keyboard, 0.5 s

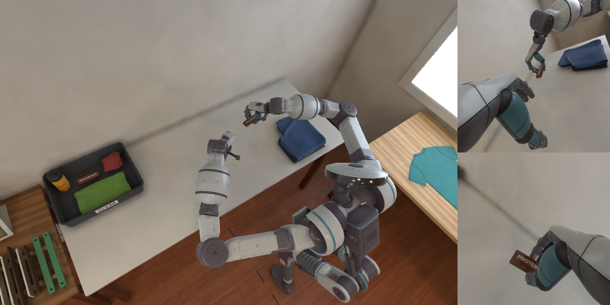R 255 1360 1137, -5 100 5, -68 -7 73, 31, tips 22 31 153, 30 83 155, 6 83 154. L 98 1283 850, 3 99 13, -27 13 -95, 94, tips 21 -1 154, 30 -115 155, 6 -115 155. Base. Camera 1546, 7 84 54, 100 -8 0

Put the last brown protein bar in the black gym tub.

R> x15 thumb -1 1 0 index 0 -1 0 B 6 59 0.0
